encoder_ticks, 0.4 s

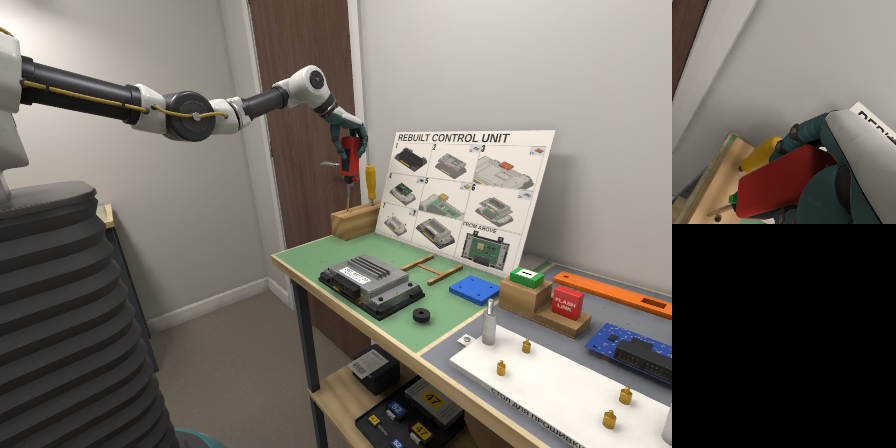R joints 66 -5 38 -12 -65 15, 743 -200 240, 5 -2 -100, 98 -18 5, 33, tips 2 23 122, 26 67 125, 5 76 126, -14 62 121, -28 65 109. Torso joints 442. Base. Camera 69 -874 356, 63 71 -32, 72 -68 -9
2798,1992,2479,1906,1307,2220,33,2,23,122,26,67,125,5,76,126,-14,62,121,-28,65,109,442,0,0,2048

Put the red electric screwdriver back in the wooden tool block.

2798,1991,2476,1905,1308,2221,19,18,73,98,20,41,113,4,51,117,-13,61,121,-28,65,109,442,0,0,2048
